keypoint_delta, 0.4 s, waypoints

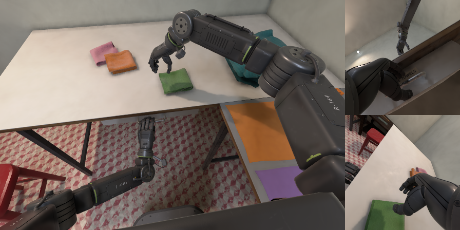R -41 400 498, 7 100 6, -97 5 22, 37, tips 13 15 104, 18 64 105, 3 64 105, -10 65 102, -23 66 92. L -85 587 371, 11 24 96, 4 97 -25, 39, tips 13 -13 104, 17 -65 106, 3 -66 105, -11 -66 102, -23 -68 92. Base. Head -9 54. Camera 1302, 0 81 58, 100 0 0

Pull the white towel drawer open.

R500500500504500499496500501t500500500i500500500m500500500r500500500l500500501 L496502521501505499500496502t500501500m500500500r500500500l500500500 B500500500
